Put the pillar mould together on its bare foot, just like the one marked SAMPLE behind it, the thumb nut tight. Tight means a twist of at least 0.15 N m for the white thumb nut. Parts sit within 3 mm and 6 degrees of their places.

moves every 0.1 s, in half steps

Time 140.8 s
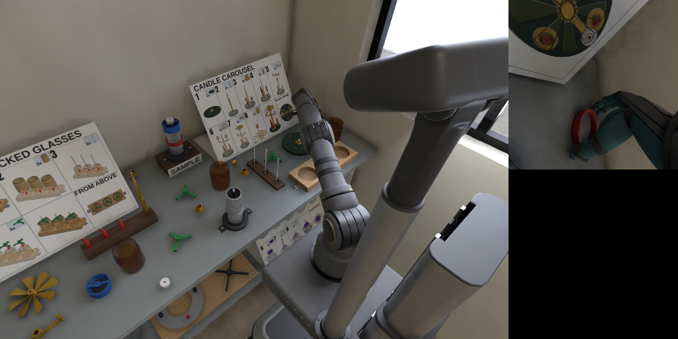C545 R566701522540591488528500596066t513500605i518580606m503579605e543642425

Rt500504500m500495500
Rt500504500i500497500m500495500
Rt500504500i500497500m500495500
Rt500504500m500495500
Rt499499500i500497500m500500499
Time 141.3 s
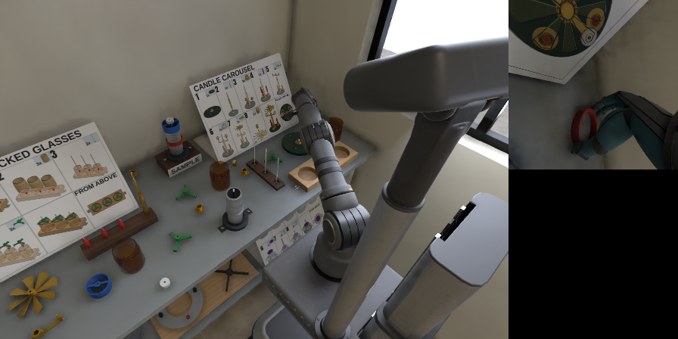C545 R566701522540591488528500596056t513505605i518576606m503572605e543642425

Rm500501500
Ri500497500
Ri500497500
Ri500497500
Rt500499500i500497500
Ri500497500
Ri500497500
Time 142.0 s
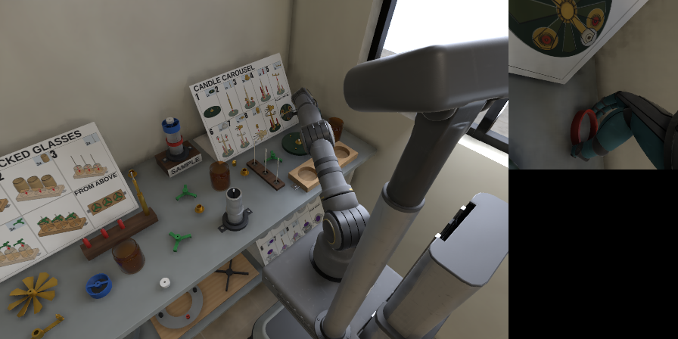C545 R566701522540591488528500596057t512502605i517571606m503573605e543642425

Ri500496500
Rt500502500i501500500m500499500
Rt501509500i500496499m500497499
Rt501516499i500492499m500495499
Rt501517499i500490499m500495499
R500498500t501517499i500487499m500493499
R500488500m500492499
